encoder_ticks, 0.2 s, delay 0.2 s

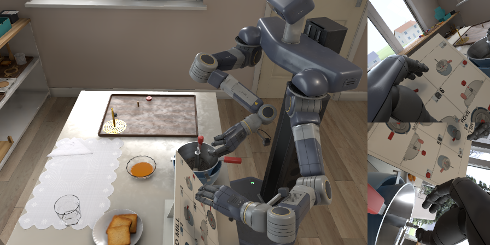R joints -30 95 -110 95 38 -106 55, 377 138 190, 67 -50 -54, 61 79 2, 33, tips 15 22 125, 23 71 125, 6 71 125, -10 41 66, -22 39 59. L joints 69 60 -38 60 105 -104 -65, 473 408 220, 15 -48 -87, -51 71 -48, 96, tips 15 12 123, 21 -106 124, 4 -106 125, -13 -107 122, -28 -104 102. Torso joints 516. Base. Camera 771 953 992, -25 -75 -61, -95 31 2
1702,3130,793,3134,2481,843,2669,33,15,22,125,23,71,125,6,71,125,-10,41,66,-22,39,59,2830,2736,1613,2735,3237,870,1312,96,15,12,123,21,-106,124,4,-106,125,-13,-107,122,-28,-104,102,516,0,0,2048

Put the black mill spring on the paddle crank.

1859,3182,844,3254,2502,842,2686,33,15,22,125,23,71,125,6,71,125,-10,41,65,-21,39,60,2830,2737,1614,2736,3238,870,1314,96,15,12,123,21,-106,124,4,-106,125,-13,-107,122,-28,-104,102,515,0,0,2048
